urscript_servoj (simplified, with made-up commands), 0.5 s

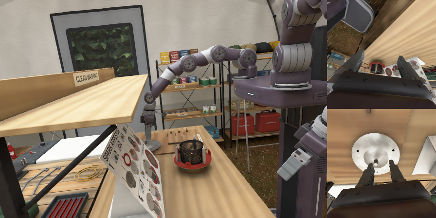R joints -2 76 13 43 1 37 -7, 637 -165 871, 18 2 -98, -14 99 -1, 44. L joints 74 24 47 88 29 46 -159, 212 436 968, 24 -43 -87, 86 50 -1, 94. Torso joints 819. Base. Camera 554 886 1271, -2 -97 -23, -99 5 -10
right: servoj([-0.0352, 1.3256, 0.2265, 0.7577, 0.0183, 0.6531, -0.1198])
right: rq_move(136)
left: servoj([1.2948, 0.4198, 0.8289, 1.5299, 0.5042, 0.8037, -2.7711])
left: rq_move(0)
set_torso([0.819])
set_base([0.000, 0.000, 0.0000])

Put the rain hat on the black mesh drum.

right: servoj([-0.0037, 1.4365, 0.1582, 0.6468, 0.0001, 0.6973, -0.0028])
